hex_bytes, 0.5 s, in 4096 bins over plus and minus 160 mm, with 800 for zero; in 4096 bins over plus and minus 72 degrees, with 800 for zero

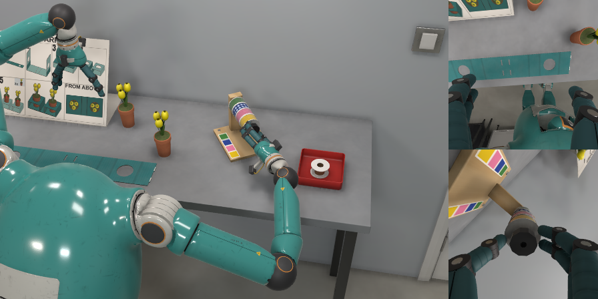R 66 1150 1382, -36 0 93, -66 -70 -26, 44, tips 0 -32 145, 12 28 146, -12 30 147. L -457 983 1397, 0 100 0, 95 0 -32, 126, tips 0 75 145, 12 -74 147, -12 -74 147. Base. Camera 1272, -1 66 75, 100 2 0

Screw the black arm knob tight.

7E17F17F280E7FB75DA3A80080B80D800800800800800800800800800800800800000800800800800800800800800800800800800
